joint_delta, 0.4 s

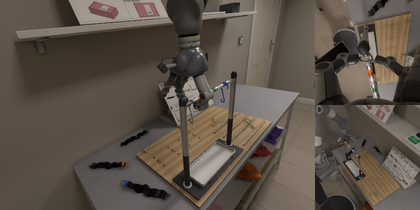R joints -28 17 -18 124 -4 46 26, 480 89 360, 0 0 -100, 84 -54 1, 37, tips 0 -31 158, 30 121 160, 0 28 160, -30 121 161. Torso joints 990. Base. Camera 314 541 588, 49 -76 -42, -86 -49 -12

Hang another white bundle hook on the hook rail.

R492465493487464555502499t500500500i500503497m500500500r500503497 B500500500
